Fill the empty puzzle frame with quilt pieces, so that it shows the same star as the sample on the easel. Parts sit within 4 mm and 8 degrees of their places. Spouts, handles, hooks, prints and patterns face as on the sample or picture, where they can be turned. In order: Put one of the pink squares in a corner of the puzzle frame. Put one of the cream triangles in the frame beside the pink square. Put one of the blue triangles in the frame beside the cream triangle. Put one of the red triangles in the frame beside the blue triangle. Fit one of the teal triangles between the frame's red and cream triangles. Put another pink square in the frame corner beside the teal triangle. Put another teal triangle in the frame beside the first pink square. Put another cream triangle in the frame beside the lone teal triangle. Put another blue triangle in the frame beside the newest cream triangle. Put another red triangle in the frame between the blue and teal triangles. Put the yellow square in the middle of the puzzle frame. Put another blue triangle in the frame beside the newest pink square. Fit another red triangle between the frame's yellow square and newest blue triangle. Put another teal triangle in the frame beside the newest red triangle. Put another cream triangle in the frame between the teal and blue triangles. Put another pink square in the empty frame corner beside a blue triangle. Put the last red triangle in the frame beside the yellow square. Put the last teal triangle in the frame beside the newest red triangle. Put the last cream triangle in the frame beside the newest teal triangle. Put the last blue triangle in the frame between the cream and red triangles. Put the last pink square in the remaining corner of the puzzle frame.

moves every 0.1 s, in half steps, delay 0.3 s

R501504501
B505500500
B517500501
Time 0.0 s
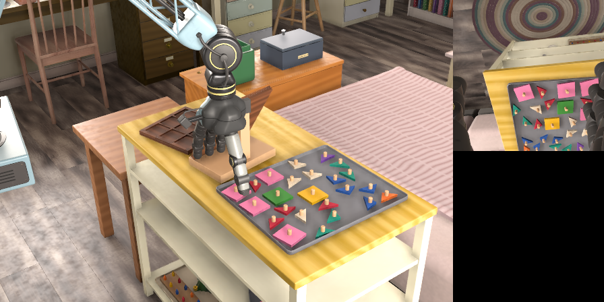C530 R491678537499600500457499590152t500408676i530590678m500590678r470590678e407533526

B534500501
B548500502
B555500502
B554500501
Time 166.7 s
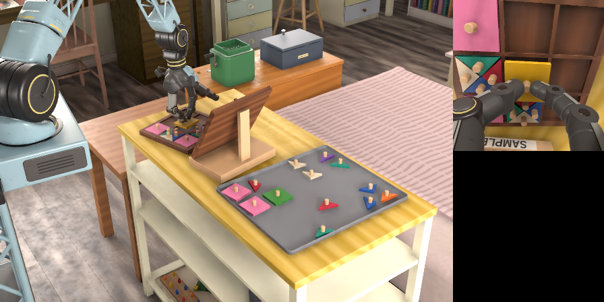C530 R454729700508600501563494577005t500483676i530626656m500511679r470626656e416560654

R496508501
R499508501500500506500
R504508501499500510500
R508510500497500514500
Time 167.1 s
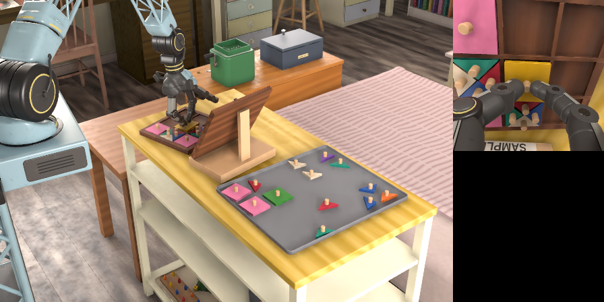C530 R454732700511599501563492577005t500483676i530626656m500511679r470626656e414562656

R507508501499500516500
hold
R506504500500500506500
hold
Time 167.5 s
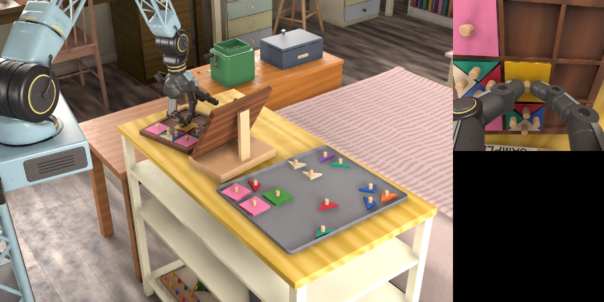C530 R454733700505600501563496577005t500483676i530626656m500512679r470626656e419563655

R503504500
hold
hold
Rt500492500m500508500
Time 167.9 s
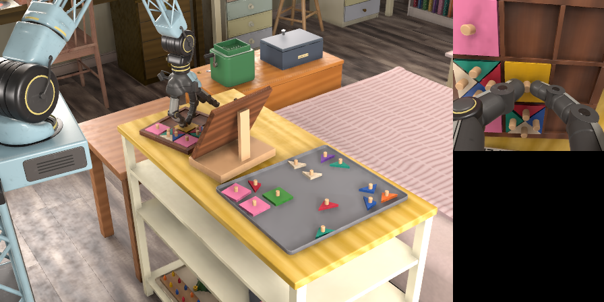C530 R454733700500600500563500577005t500483676i530626656m500511679r470626656e424564653

Rt500487499m500507499
Rm500507499
Rt500493500m500507500
Rt500502500m500504500
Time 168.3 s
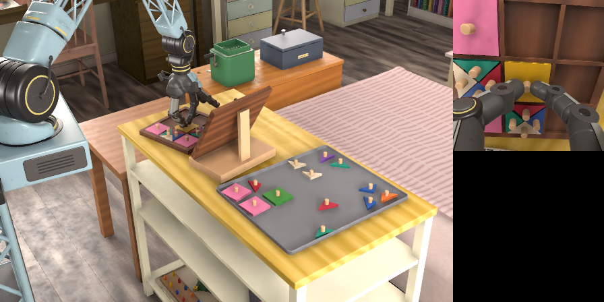C530 R455733700500600500563500577007t500482676i530626656m500512679r470626656e425564653

Rt500505500m500502500
hold
Rt500503500
hold
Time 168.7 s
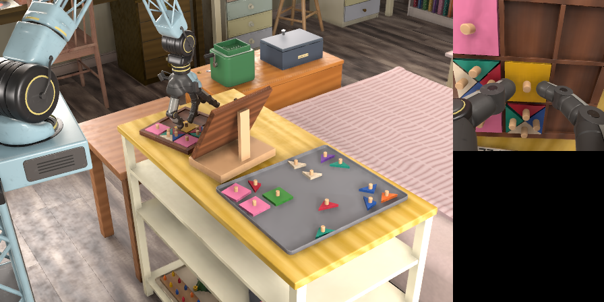C530 R455733700500600500563500577026t500472675i530626656m500521678r470626656e425564653

hold
R503500500
R503494500
R501482501
R503470500e474470486
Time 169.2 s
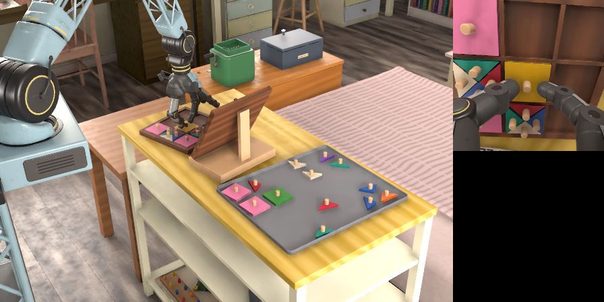C530 R455733700500600500563500577021t500477675i530626656m500521678r470626656e425564653

R513464498
R528466497
R556468493499504501500
R579468490499506501500
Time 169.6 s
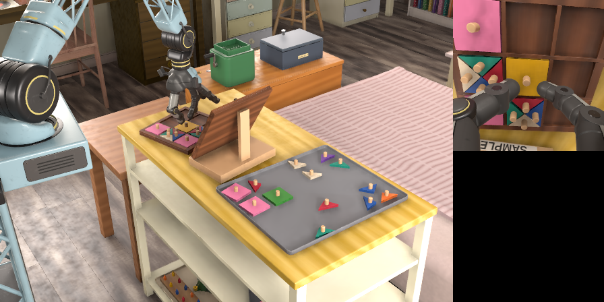C530 R455728700500600501563499577021t500477675i530626656m500521678r470626656e423561651

R599472487500514500500
R610476484500520500500
R616482484500528500500
R616486484500534500500
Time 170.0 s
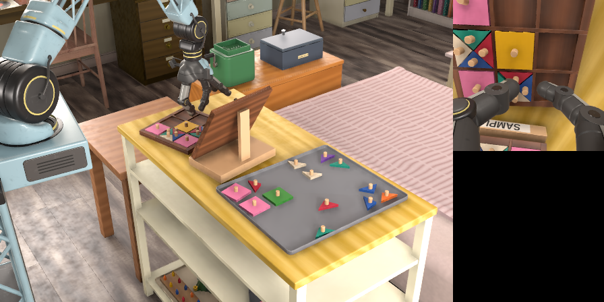C530 R467720698500600500566500575021t500477675i530626656m500521678r470626656e426558647

R616494484500536500500
R616502481500536500500
R617508480500538500500
R616512478500540500500
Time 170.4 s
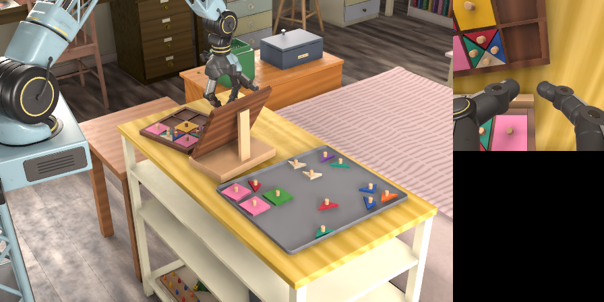C530 R490716695500600500580500560021t500477675i530626656m500521678r470626656e435561643

R614510474501540499500
R613508467501538499500
R608504454501534499500
R602504443501532499500
